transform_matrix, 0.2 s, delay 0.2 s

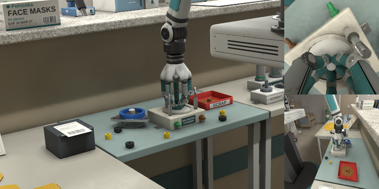R 555 18 65, 0 0 -100, 100 -2 0, 11, tips 0 -14 147, 13 -4 147, 7 11 147, -8 11 147, -14 -4 146. Base. Camera -678 972 532, 81 -53 -26, -56 -82 -6
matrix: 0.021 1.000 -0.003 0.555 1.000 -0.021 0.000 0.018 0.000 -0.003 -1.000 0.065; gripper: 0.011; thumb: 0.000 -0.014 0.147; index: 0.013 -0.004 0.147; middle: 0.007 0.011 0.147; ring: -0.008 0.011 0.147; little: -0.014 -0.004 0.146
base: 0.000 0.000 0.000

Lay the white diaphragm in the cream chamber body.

matrix: 0.021 1.000 -0.004 0.554 1.000 -0.021 -0.001 0.018 -0.001 -0.004 -1.000 0.064; gripper: 0.017; thumb: 0.000 -0.018 0.147; index: 0.017 -0.005 0.147; middle: 0.010 0.014 0.147; ring: -0.011 0.015 0.147; little: -0.018 -0.006 0.146
